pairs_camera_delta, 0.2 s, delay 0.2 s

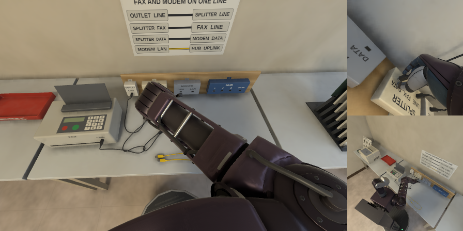R -60 -122 808, -22 -73 64, 1 66 75, 13, tips 13 21 105, 13 57 105, 5 36 63, -8 34 56, -18 33 50. Base. Head -19 55. Camera 656, 0 -57 -82

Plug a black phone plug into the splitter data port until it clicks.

position x=-3 y=+5 z=+0 rotation rx=+3.7 ry=+0.7 rz=+0.9 grip=-1 thumb thumb_x=-1 thumb_y=+1 thumb_z=+0 index index_x=+0 index_y=+0 index_z=+0 middle middle_x=+0 middle_y=+2 middle_z=+0 ring ring_x=+0 ring_y=+0 ring_z=+0 little little_x=+0 little_y=+0 little_z=-1 | base forward=+0 left=+0 turn_left=+0.0
